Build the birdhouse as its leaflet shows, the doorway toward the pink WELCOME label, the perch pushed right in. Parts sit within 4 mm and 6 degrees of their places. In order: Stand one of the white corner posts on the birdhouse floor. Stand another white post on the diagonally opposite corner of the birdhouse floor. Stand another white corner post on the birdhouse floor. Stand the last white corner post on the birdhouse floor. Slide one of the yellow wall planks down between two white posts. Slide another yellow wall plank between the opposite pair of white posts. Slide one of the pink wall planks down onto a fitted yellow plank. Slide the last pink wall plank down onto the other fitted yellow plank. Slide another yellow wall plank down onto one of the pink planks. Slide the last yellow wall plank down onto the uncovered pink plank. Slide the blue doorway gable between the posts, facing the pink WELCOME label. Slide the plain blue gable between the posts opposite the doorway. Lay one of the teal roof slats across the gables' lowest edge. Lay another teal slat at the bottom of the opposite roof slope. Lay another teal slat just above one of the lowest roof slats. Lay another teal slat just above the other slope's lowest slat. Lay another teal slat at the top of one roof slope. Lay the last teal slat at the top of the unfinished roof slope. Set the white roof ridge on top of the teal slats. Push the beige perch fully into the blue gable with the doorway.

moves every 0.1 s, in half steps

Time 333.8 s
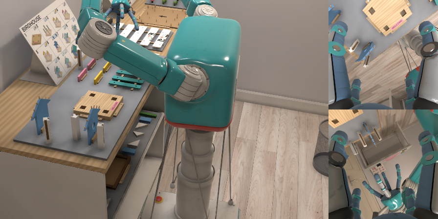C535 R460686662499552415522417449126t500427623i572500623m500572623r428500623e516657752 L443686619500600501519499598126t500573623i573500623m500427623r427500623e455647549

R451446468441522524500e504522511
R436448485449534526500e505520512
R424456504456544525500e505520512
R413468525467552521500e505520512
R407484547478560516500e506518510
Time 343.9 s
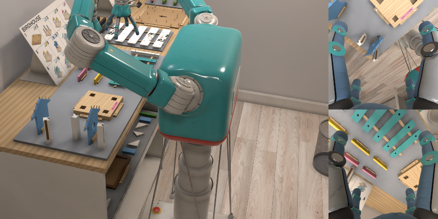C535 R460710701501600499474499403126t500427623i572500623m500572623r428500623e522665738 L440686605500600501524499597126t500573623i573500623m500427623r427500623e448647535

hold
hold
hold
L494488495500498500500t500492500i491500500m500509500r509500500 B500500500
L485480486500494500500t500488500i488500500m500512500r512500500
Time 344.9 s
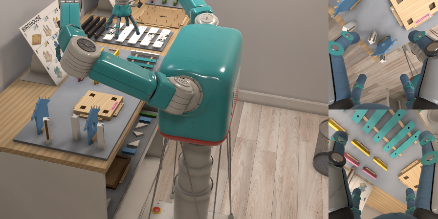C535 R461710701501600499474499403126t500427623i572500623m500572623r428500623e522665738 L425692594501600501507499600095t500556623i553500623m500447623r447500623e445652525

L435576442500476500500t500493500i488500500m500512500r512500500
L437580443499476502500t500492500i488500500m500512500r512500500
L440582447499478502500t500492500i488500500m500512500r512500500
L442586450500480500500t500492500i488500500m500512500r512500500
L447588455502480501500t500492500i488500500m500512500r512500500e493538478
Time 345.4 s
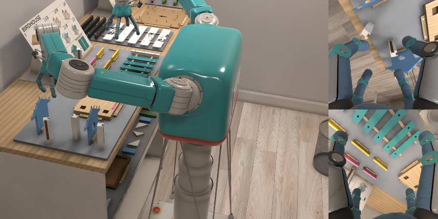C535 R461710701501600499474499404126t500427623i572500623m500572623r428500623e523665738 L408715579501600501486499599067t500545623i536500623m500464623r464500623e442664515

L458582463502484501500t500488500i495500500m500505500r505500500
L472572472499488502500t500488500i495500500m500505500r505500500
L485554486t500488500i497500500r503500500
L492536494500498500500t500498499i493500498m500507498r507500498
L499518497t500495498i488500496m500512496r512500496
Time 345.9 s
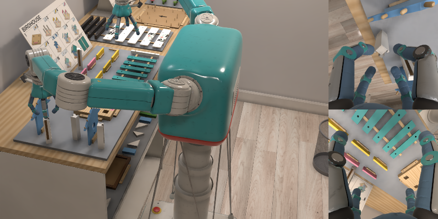C535 R461710701501600499474499404126t500427623i572500623m500572623r428500623e523665738 L400732573500600501477499597043t500530623i527500623m500473623r473500623e441672513

Lt500498499i498500499m500502499r502500499
Lt500493499i495500499m500505499r505500499
Lt500500501i506500502m500494502r494500502
Lt500500501i501500501m500500501r499500501
Lt500501501i505500502m500495502r495500502
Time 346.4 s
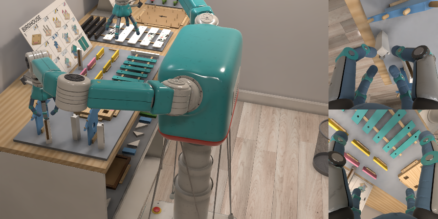C535 R461710701501600499474499404126t500427623i572500623m500572623r428500623e522665738 L400734573500600501477499597037t500527623i523500622m500477622r477500622e441673513

L503494499
hold
L503494499
Li501500500m500499500r499500500
hold
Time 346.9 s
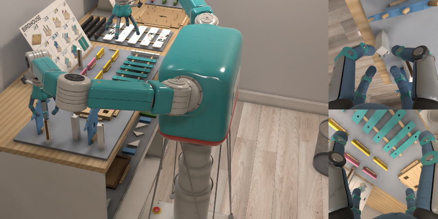C535 R461710701501600499474499404126t500427623i572500623m500572623r428500623e522665738 L400733573500600501477499597039t500527623i526500623m500474623r474500623e441672513

hold
L498508499499498502500t500495500i495500500m500505500r505500500
L497520501
L497532501t500499500i498500499m500502499r502500499
L499536502502500501500t500496498i493500497m500507497r507500497
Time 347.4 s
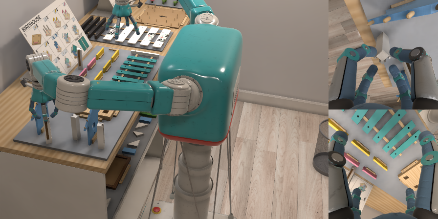C535 R461710701501600499474499404126t500427623i572500623m500572623r428500623e522665738 L400736573500600500476499597032t500523623i523500623m500477623r477500623e440674513

L500534500t500499500i499500500m500501500r501500500
L503526499
L503514499
hold
hold
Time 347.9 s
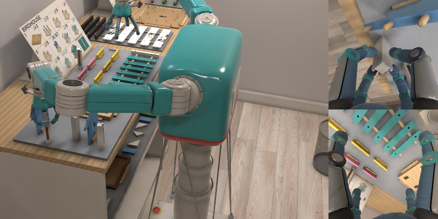C535 R461710701501600499474499404126t500427623i572500623m500572623r428500623e522665738 L400744573499600501476499597030t500522623i522500623m500478623r478500623e440677513

hold
Lt500496500i495500500m500505500r505500500
hold
Lt500495500i495500500m500505500r505500500
Lt500495500i494500500m500506500r505500500
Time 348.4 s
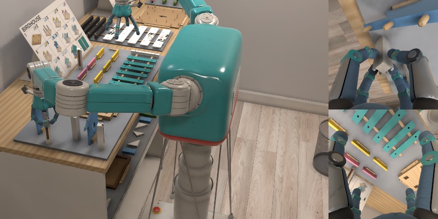C535 R461710701501600499474499404126t500427623i572500623m500572623r428500623e522665738 L400743573499600501476499597022t500518623i518500623m500482623r482500623e440677513

Lt500496500i495500500m500505500r505500500
Lm500501500r503500500
Lt500491495i486500492m500515492r515500492
Lt500482489i473500481m500528481r528500481
Lt500476483i466500472m500536471r535500471
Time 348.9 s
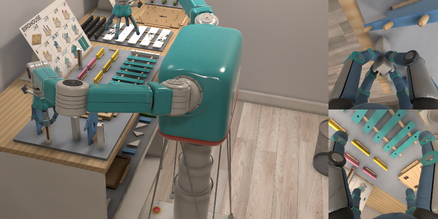C535 R461710701501600499474499404126t500427623i572500623m500572623r428500623e522665738 L399743573499600501476499597015t500514622i514500623m500486623r486500623e440677513

Li468500474m500530475r531500475
L502488501500498500500i469500475m500530476
L502474501t500481487i471500479m500527480r527500480
L509458513500490500500t500485491i477500485m500521486r521500486
L520446535500478500500
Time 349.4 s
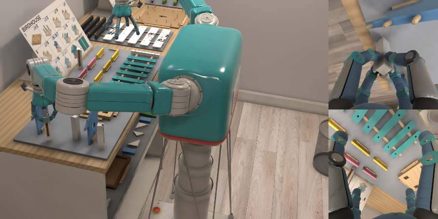C535 R461710701501600499474499403126t500427623i572500623m500572623r428500623e522665738 L400739574499600501473499596011t500513621i512500622m500488621r488500621e440675514

L532446565500462500500
L543456587500448500500
L551470602500438500500
L554480606500434500500t500484490i475500483m500523485r523500484e497478581
L555490609500432500500e500480592
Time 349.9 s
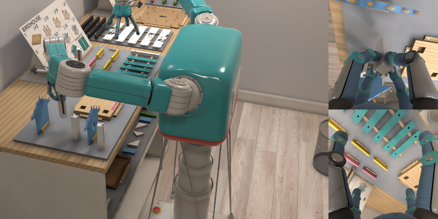C535 R461710701501600499474499403126t500427623i572500623m500572623r428500623e522665738 L411729597499600501431499573011t500513622i512500622m500488621r488500622e439669530

L553498608500434500500t500481488i473501480m500526482r526501481
L550508600502438501500t500479486i470501477m500528479r529501478
L544516585502446501500t500480487i471501478m500527480r527501480
L534522565502460501500t500485491i477501485m500521486r521501486
L519526537500476500500i477501485r521501486
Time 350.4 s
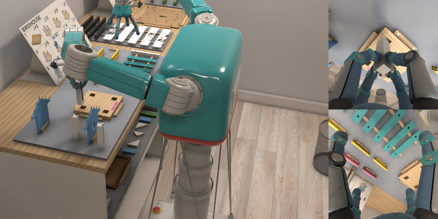C535 R461711701501600499474499403126t500427623i572500623m500572623r428500623e522665738 L422732620499600501405499532011t500513621i512500622m500488621r488500621e441669552

L510522516500488500500i477501485r522501486
Li477501485r522501486
hold
hold
L501502498502498501500
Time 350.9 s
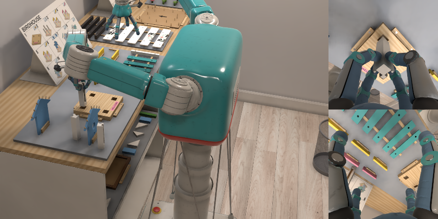C535 R461710701501600499474499403126t500427623i572500623m500572623r428500623e522665738 L424736624499600501403499525011t500513622i512500622m500488622r488500622e441670554

L501508498501498503500
L502510496i477501485r522501486
L503510499i477501485r522501486
L503514499i477501485m501521487r522501486
L500518500i477501485m501521487r522501486
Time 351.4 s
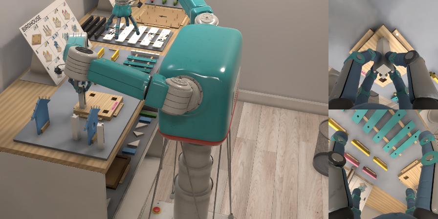C535 R461710701501600499474499403126t500427623i572500623m500572623r428500623e522665738 L424739623498600501403498524011t500513622i512500622m500488622r488500622e440672554

L500518500i477502485m501521487r522502486
L503516499i477502485r522502486
L503508499i477502485r522502486
Li477502485m501521487r522502486
Li477502485m501521487r522502486
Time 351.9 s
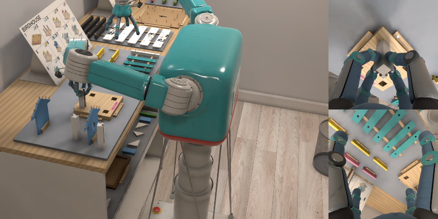C535 R461710701501600499474499403126t500427623i572500623m500572623r428500623e522665738 L424743623498600501403498524011t500513622i512500622m500488622r488500622e440674554

Li477502485m501521487r522502486
Lt500488493i482501489m501516490r517501490
Lt500496498i493501497m500506497r506501497
Lt500501500i501500500m500499500r499500500
Lt500502500i502500500m500498500r498500500
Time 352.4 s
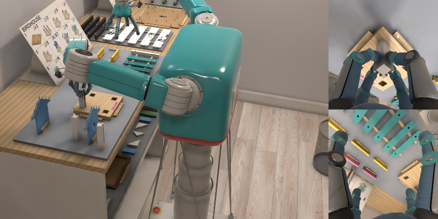C535 R461710701501600499474499403126t500427623i572500623m500572623r428500623e522665738 L424743623498600501403498524013t500514622i514500622m500487622r487500622e440674554

Lt500503500i503500500m500497500r497500500
Lt500504500i504500500m500496500r496500500
Lt500506500i506500500m500491501r492500501
L503498499t500504501m500489502r490500502
Lt500503501i504500501m500489502r489500502
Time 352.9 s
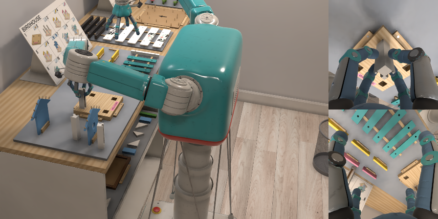C535 R461710701501600499474499403126t500427623i572500623m500572623r428500623e522665738 L424743623498600501403498524027t500520622i519500622m500480622r482500622e440674554

Lm500495501r490500502
Lm500500501r498500501
Lm500502500r502500500
hold
hold
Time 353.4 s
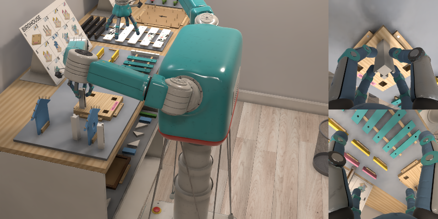C535 R461710701501600499474499403126t500427623i572500623m500572623r428500623e522665738 L424743623498600501403498524031t500522623i522500623m500477623r476500623e440674554

L500482500t500505500i505500500m500497500r497500500
L501466498500502500500m500496500r496500500
L502452487500512500500
L502450474499526497500
L502456461498542495500
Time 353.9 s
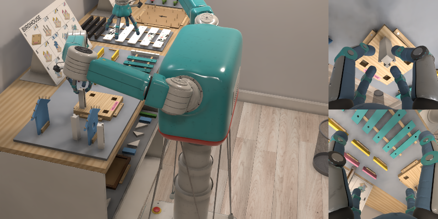C535 R461710701501600499474499403126t500427623i572500623m500572623r428500623e522665738 L424735621499600501406498533039t500526623i526500623m500474623r474500623e440670551

L503468450496556494500
L502476443498562495500
L502480443499564493500
L502482443499564493500
L502486443499562493500
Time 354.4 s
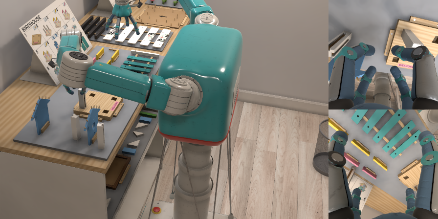C535 R461710701501600499474499403126t500427623i572500623m500572623r428500623e522665738 L424729606504600499437504578040t500526623i526500623m500473623r473500623e439668537

L502488443500562491500
L502488443503564490500
L502492443503564490500
L502494443502562492500
L504496444505562491500
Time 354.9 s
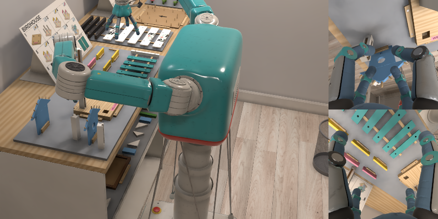C535 R461710701501600499474499403126t500427623i572500623m500572623r428500623e522665738 L425727591510599496491505599040t500526623i526500623m500473623r473500623e439670524

L503498445505562491500e507504454
L503506450505554491500
L502510461504544493500
L501518471503532495500
L502520483502520496500
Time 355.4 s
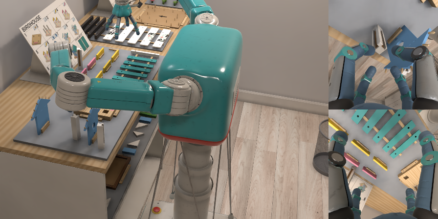C535 R461710701501600499474499403126t500427623i572500623m500572623r428500623e522665738 L425730579515599494535500594040t500526623i526500623m500473623r473500623e441673514

L502512492
hold
L502498501
hold
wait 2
L503508499t500499500i498500500m500502500r502500500
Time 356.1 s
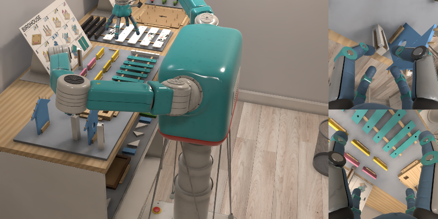C535 R461710701501600499474499403126t500427623i572500623m500572623r428500623e522665738 L425732578515599494539499592040t500526623i526500623m500473623r473500623e440674513

L503520499t500495499i493500498m500507498r507500498
L503530499t500497500i497500500m500504500r504500500
L503536499t500498500i496500499m500504499r504500499
L503534499t500494498i491500497m500509497r509500497
L503526499t500499500i499500500m500502500r502500500
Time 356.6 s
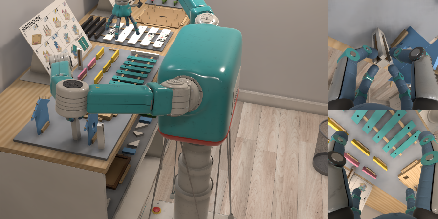C535 R461710701501600499474499403126t500427623i572500623m500572623r428500623e522665738 L425741578516599494539500592025t500521622i518500621m500482621r482500621e440678514

L502512501t500495498i494500498m500506498r506500498
L502502501t500501501i501500501m500499501r499500501
Li503500502m500496502r496500502
Lt500503502m500495502r495500502
hold
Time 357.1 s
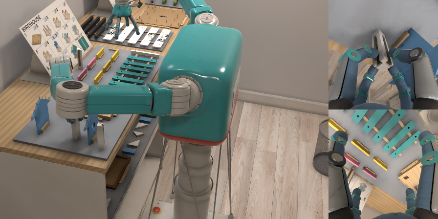C535 R461710701501600499474499403126t500427623i572500623m500572623r428500623e522665738 L425742578516599494539499592029t500521623i520500623m500479623r479500623e440679514

Lt500497500i497500500m500504500r504500500
Lt500495500i495500500
Lt500495500i495500500m500505500r505500500
Lt500495500i495500500m500505500r505500500
Lt500495500i494500500m500505500r505500500
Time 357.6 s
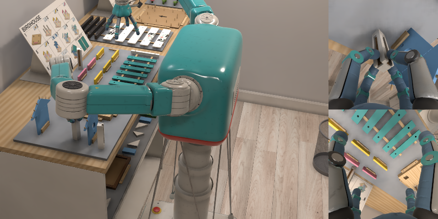C535 R461710701501600499474499403126t500427623i572500623m500572623r428500623e522665738 L425742579516599494539499592019t500516624i516500624m500484623r484500623e440679514

Lt500500499i499500500m500501500r503500500
Lt500490495i485500492m500514493r514500493
Lt500481488i472500481m500527482r526500482
L501494498t500474482i464500471m500534472r534500472
L501480498t500478485i468500474m500532474r532500474
